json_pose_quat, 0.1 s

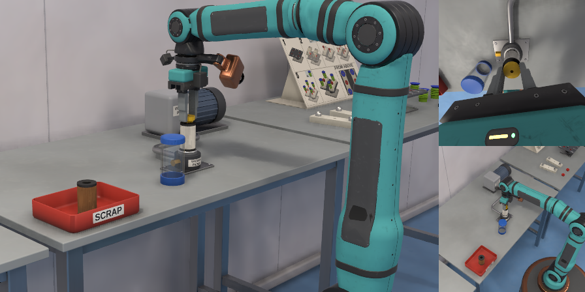R 590 65 139, 0 -1 -100, 35 -94 1, 32. Camera -866 1120 530, 76 -60 -25, -62 -79 2
{"arm": {"position": [0.590, 0.065, 0.139], "rotation": [0.003, 0.984, 0.177, 0.001], "gripper": 0.032}}

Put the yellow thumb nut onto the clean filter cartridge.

{"arm": {"position": [0.590, 0.066, 0.137], "rotation": [0.003, 0.953, 0.303, 0.001], "gripper": 0.044}}
